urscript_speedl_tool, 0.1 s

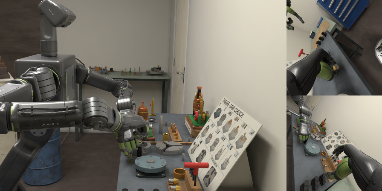R -17 345 907, 27 91 31, 59 -41 69, 66, tips 15 6 124, 24 87 125, 7 87 125, -10 40 66, -21 39 59. L -41 515 1213, 26 96 -2, 6 0 100, 10, tips 15 -28 124, 15 -63 125, 7 -44 68, -10 -40 61, -21 -40 55. Base. Camera 546, 1 21 98, 100 -3 0

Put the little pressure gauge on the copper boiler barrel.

speedl(in_tool([0.000, 0.000, 0.000, 0.00, 0.00, 0.00]), a=5) # right
rq_move(79) # right
set_thumb([0.000, 0.000, 0.000]) # right
set_index([0.000, 0.000, 0.000]) # right
set_middle([0.000, 0.000, 0.000]) # right
set_ring([0.000, 0.000, 0.000]) # right
set_little([0.000, 0.000, 0.000]) # right
speedl(in_tool([-0.014, 0.011, -0.061, 0.00, 0.00, 0.00]), a=5) # left
rq_move(255) # left
set_thumb([0.000, 0.000, 0.000]) # left
set_index([0.000, 0.000, 0.000]) # left
set_middle([0.001, -0.011, -0.010]) # left
set_ring([0.001, -0.006, -0.022]) # left
set_little([-0.006, -0.008, -0.020]) # left
set_base([0.000, 0.000, 0.00])
